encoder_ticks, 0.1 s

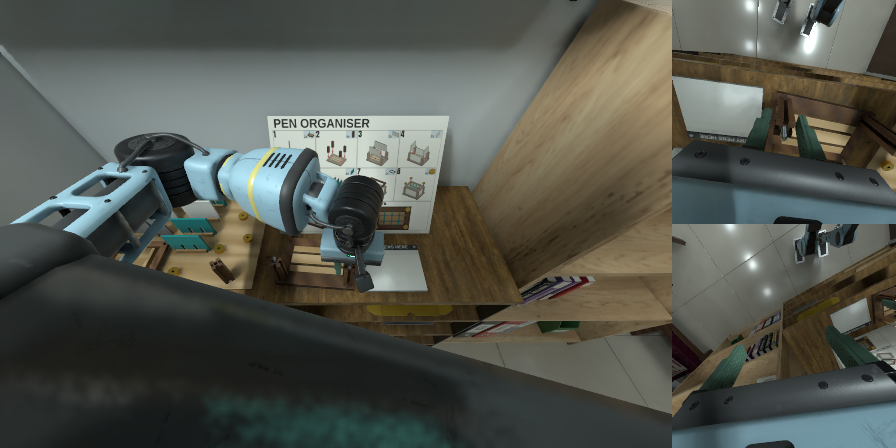R joints 17 120 29 130 -50 90 -132, 290 -321 359, 0 0 -100, 0 100 0, 110. L joints 95 23 -92 116 -104 89 -77, 361 47 79, 0 0 -100, -17 98 0, 35. Torso joints 472. Base. Head 15 53. Camera 141 19 543, 58 15 -80, 26 -97 0
2245,3413,2376,3528,1482,3067,545,110,3127,2310,1003,3365,870,3063,1172,35,472,0,0,2048,2217,2655

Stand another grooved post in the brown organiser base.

2245,3413,2376,3528,1482,3067,545,110,3129,2310,1005,3366,873,3065,1172,35,472,0,0,2048,2217,2655
